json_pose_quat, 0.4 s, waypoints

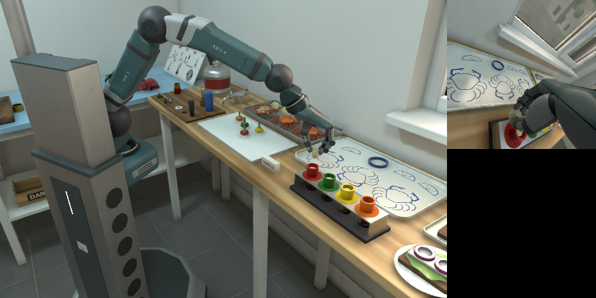R 266 -594 122, 0 0 -100, 30 -95 0, 13, tips 16 31 124, 24 59 125, 7 59 125. Base. Camera -632 -863 605, 74 48 -46, 53 -85 -4
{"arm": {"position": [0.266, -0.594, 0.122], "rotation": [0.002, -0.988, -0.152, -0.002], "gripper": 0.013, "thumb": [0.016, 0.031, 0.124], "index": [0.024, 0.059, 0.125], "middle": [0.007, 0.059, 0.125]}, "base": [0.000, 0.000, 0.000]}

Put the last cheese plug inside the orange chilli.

{"arm": {"position": [0.165, -0.731, 0.131], "rotation": [0.001, -0.998, -0.061, 0.001], "gripper": 0.000, "thumb": [0.015, 0.034, 0.123], "index": [0.023, 0.058, 0.125], "middle": [0.007, 0.057, 0.125]}}
